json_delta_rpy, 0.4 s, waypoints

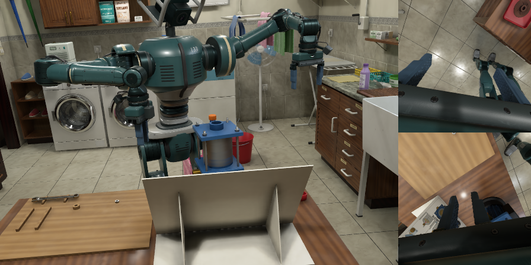R 391 -254 1071, 1 0 -100, -76 65 -1, 24. L 395 406 1168, 0 0 -100, 0 -100 0, 110. Base. Camera 1474 -508 1463, -87 37 -33, 41 91 -6

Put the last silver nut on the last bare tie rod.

{"right": {"position": {"x": -33.8, "y": -44.3, "z": -78.9}, "rotation": {"roll": 0.0, "pitch": 0.4, "yaw": 29.2}}, "left": {"position": {"x": -0.2, "y": -0.3, "z": 0.4}}, "base": {"forward": 0.1, "left": 0.1, "turn_left": 0.0}}
